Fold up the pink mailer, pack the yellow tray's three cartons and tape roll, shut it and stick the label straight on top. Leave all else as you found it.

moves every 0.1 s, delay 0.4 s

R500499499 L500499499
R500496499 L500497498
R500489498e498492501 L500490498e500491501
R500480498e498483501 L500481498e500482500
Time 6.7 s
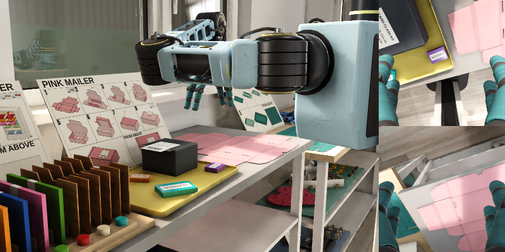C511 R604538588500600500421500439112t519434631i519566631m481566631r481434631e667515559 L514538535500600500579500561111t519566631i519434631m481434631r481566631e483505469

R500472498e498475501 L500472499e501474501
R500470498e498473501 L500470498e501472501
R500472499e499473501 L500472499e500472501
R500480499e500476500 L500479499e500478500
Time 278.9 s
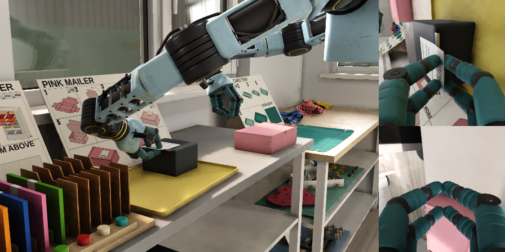C511 R533550567541587471429550550000t518494630i519507630m481509630r481496630e587492584 L474564511549550572471586459000t518506632i519491632m481492632r481507631e504501433

Lm500513494e509515504
R500499499 L501499498
R497499494500501500500 L499494496e504507500
R493498489 L497487493
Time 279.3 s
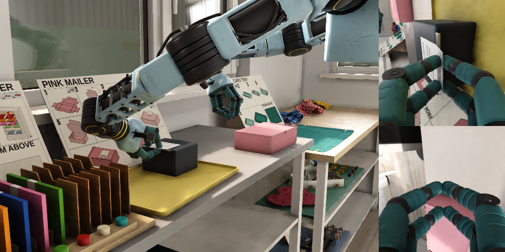C511 R533550567541587471429550550000t518494630i519507631m481509630r481496630e587492584 L474564511549550572471586459000t518504630i519492630m481493630r481505630e504501433

R490497485500502500500 L495477489
R488497484500502500500 L495469488
R488497484500503500500 L499465491500496499500
R490498486 L508467497500490500500
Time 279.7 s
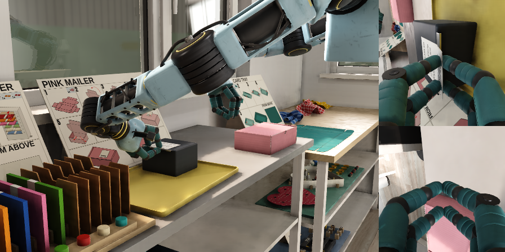C511 R533550566541586471429550550000t518494630i519507631m481509630r481496630e587492584 L474563511549550571471586459000t518504630i519492630m481493630r481505630e506505433

R494498490 L526477507500479500500
R498499495500501501500 L543487516500470500500e520488438
L553494521500464499500
L555497522499463499500
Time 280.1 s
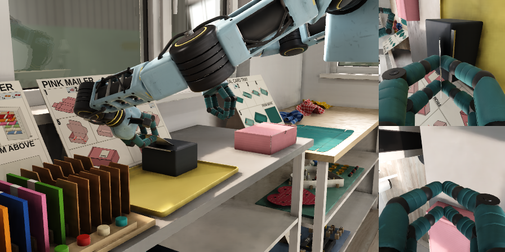C511 R528550560541586470431551552000t518494630i519507631m481509630r481496630e583491580 L472554507547551572473586457000t518504630i519492630m481493630r481505630e506503426

R502499501 L547498519500468499500
L538496516502477499500t500493497i500514493m500514493r500491496
L530495513503483499500
L528496512502487499500e509516499
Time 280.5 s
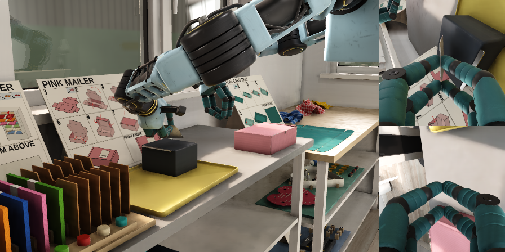C511 R527549558540586469431550553000t518494630i519507631m481509630r481496630e581491578 L484550513519553583488585448000t518504630i519492630m481493630r481505630e512499406

L525497512502487500500e517529500
L522497511501486501500e522535502
L528499515500480501500
L541499521499471501500
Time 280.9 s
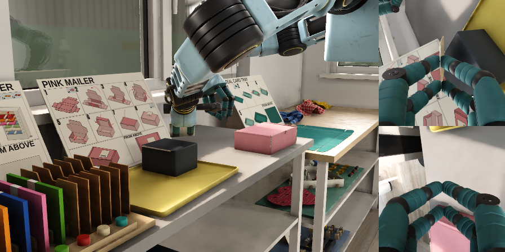C511 R527549559540586469431550552000t518494630i519507631m481509630r481496630e581491578 L496550518496553585504585447000t518504630i519492630m481493630r481505630e512493401

L551499526500461500500
L555497529500455500500e604582563
L554497530499456500500e601560574
L551497531499463500500e585536575
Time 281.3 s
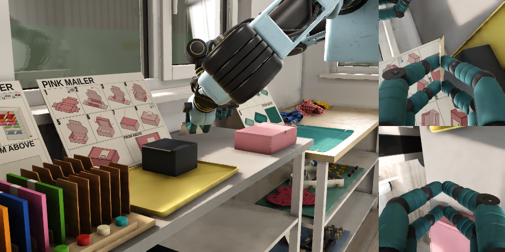C511 R527549559540586469431550553000t518494630i519507631m481509630r481496630e581491578 L505549522481552583513585449000t518504630i519492630m481493630r481505630e520505401

L546498534499473500500e563518568
L539500537499484500500
L533502538499492500500
L528503538
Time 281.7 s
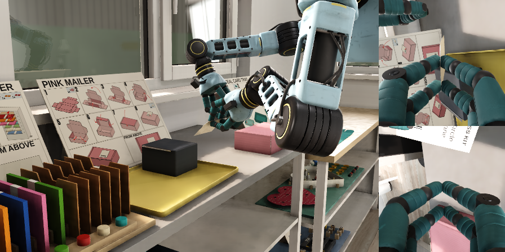C511 R527549559540586469431550552000t518494630i519507631m481509630r481496630e581491578 L522549532445553564535585460000t518504630i519492630m481494630r481505630e550532418

L521502531
L513501518
L506500507500501499500
hold
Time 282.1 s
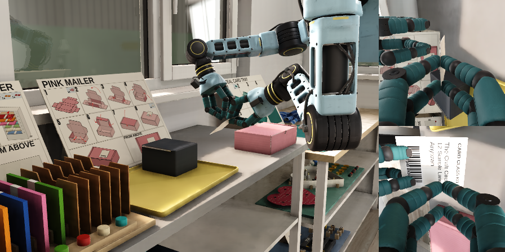C511 R527549559540586469431550552000t518494630i519507631m481509630r481496630e581491578 L534550544433554551543584467000t518504630i519492630m481494630r481505630e568536439

hold
hold
hold
hold
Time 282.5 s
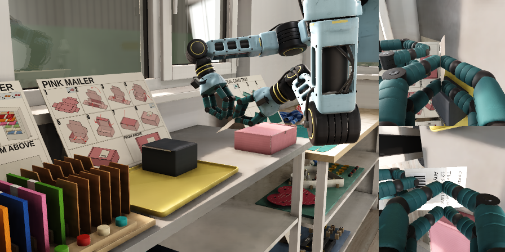C511 R527549559540587469431550552000t518494630i519507631m481509630r481496630e581491578 L538550550433554551543584467000t518504630i519492630m481494630r481505630e571535447

L500500498
hold
hold
L500500498
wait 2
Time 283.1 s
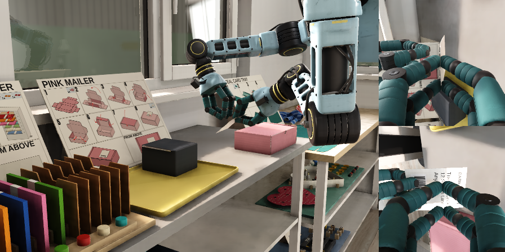C511 R527549559540587469431550552000t518494630i519507631m481509630r481496630e581491578 L538550550433554551543584467000t518504630i519492630m481494630r481505630e571535447

hold
B500494500
B499483500
B498470500
B498460499
B498451499
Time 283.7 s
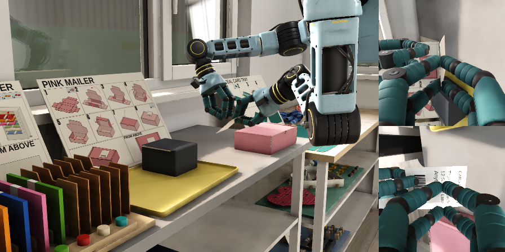C511 R527549559540587469431550552000t518494630i519507631m481509630r481496630e581491578 L538550550433554551543584467000t518504630i519492630m481494630r481505630e571536447

R502500501 B498444499
Li500515492r500492496 B497439500
B497438499
B497439499
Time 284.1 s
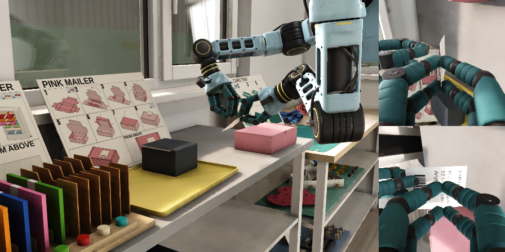C511 R533549567540587470431550553000t518494630i519507631m481509630r481496630e588491587 L544550558434554551543584467000t518504630i519492630m481494630r481505630e577535456

B497443499
Ri500497499 B498450500
L499499498500500500500 B498459500
Ri500497498 B499469499
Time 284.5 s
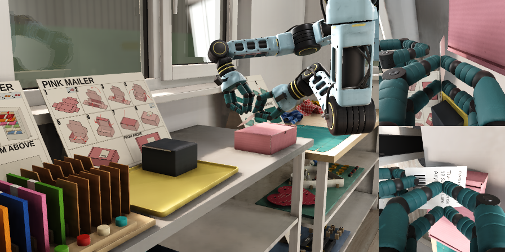C511 R548549587540586469431550553000t518494630i519507631m481509630r481496630e602491606 L559550578434554551543584467000t518504630i519492630m481494630r481506630e592536475

B499481499
hold
hold
hold
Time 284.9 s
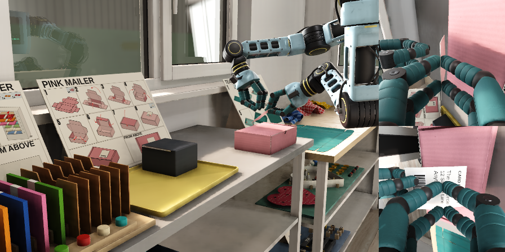C511 R561549605539586469431550553000t518494630i519507631m481509630r481496630e615491623 L573550596433554551543584467000t518504630i519492630m481494630r481506630e605536492

hold
hold
hold
hold
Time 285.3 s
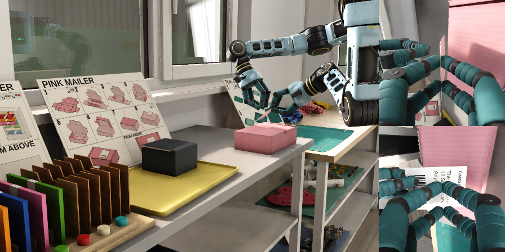C511 R564549608539587469432550553000t518494630i519507630m481509630r481496630e618491627 L575550600434555551543584466000t518504630i519492630m481494630r481506630e607536496

hold
L502506497499499499500
L503513497499498497500
L503518498498498497500
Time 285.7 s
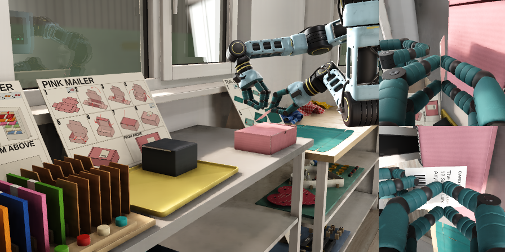C511 R564549609539587469431550553000t518494630i519507630m481509630r481496630e618491627 L575550600434555551543584466000t518504630i519492630m481494630r481506630e608535496

R501501499 L502518498498499497500
R503508497 L502517498498500497500
R505516495500499500500r500503499 L502516498498500497500
R506522494m500497499 L503515498498500497500
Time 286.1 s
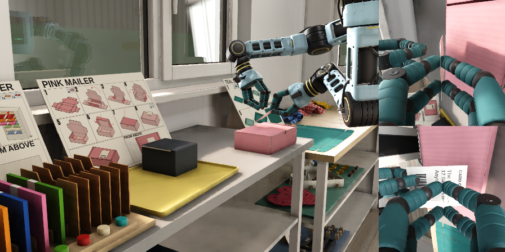C511 R564549608540587469432550553000t518494630i519507630m481509630r481496630e618491627 L576552599434556550544583466000t518504630i519492630m481494630r481506630e608535496

R506524494 L503513498
R506524494501499500500i500496499 L502509498499500498500
R506522494
R505519495
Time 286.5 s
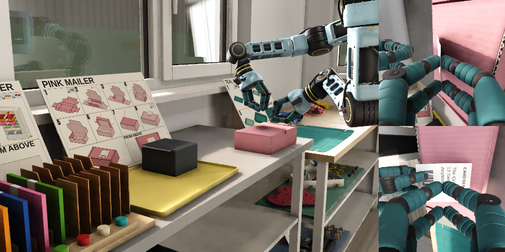C511 R565552608540586469431550553000t518494630i519507630m481509630r481496630e619493627 L576558599435559548548581465000t518504630i519492630m481494630r481506630e609535496

R504515496
R502512497
R502511498 Lt500494497m500514492r500492497
R501510499
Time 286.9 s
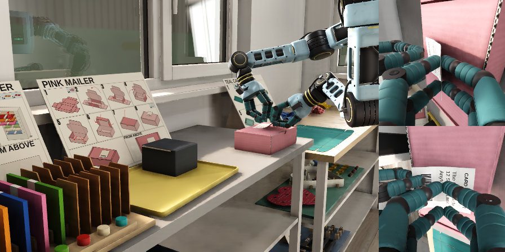C511 R567560606540586470431550552000t518494630i519507630m481509630r481495630e619496625 L577562598437561547549579464000t518504630i519492630m481494630r481506630e609535496

R501511499
Ri500498499
hold
Rt500503499r500505498
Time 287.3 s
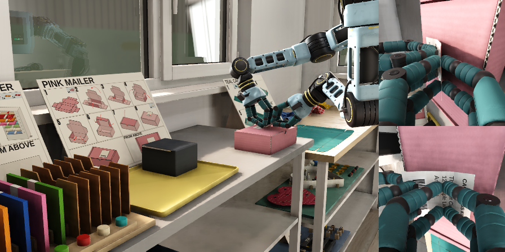C511 R567565605540587470431550552000t518494630i519507630m481507630r481495631e619498624 L577562598437562547550579463000t518504630i519492630m481494630r481506630e609535496

Ri500501501m500501501
Rm500502501
Rt500506498i500498500m500498500r500509497 Lt500494498i500510495m500510495r500494498
Rt500510496i500492496m500493497r500514493 Lt500498499i500503498m500503498r500498499
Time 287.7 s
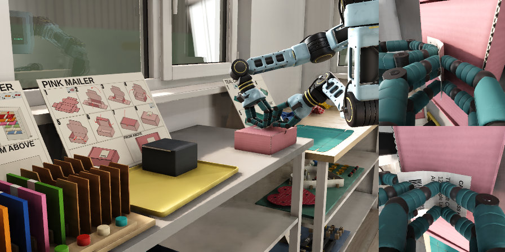C511 R567566606540587470431550552000t518492631i519504629m481505628r481493631e619498623 L577562598437562547550579463000t518505631i519493630m481494630r481506630e609535496

Rt500511495i500490495m500491496r500517492 L500497500t500501500i500499500m500499500r500501500
Rt500511495m500491496 L500497500t500503500i500497500m500497500r500503500
Rt500512495i500490496 L500496500t500505500i500495500m500495500r500505500
Ri500489496 Lt500509500i500492501m500492501r500508500
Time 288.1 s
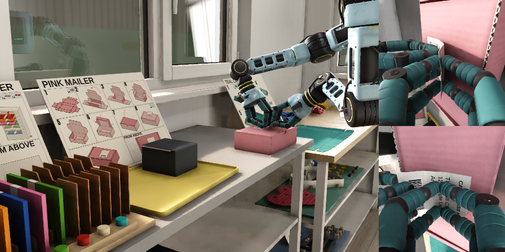C511 R567566606540587470431550552000t518492631i519504628m481505628r481493631e619498623 L577562598437562547550579463000t518505631i519493630m481494630r481506630e609535496

Rm500491497r500517492 L501497499t500509499i500494501r500508500
L503498498t500507499m500495501r500507500
Rt500513495 L505499496t500504499r500505499
Ri500489496m500490497 L506500495
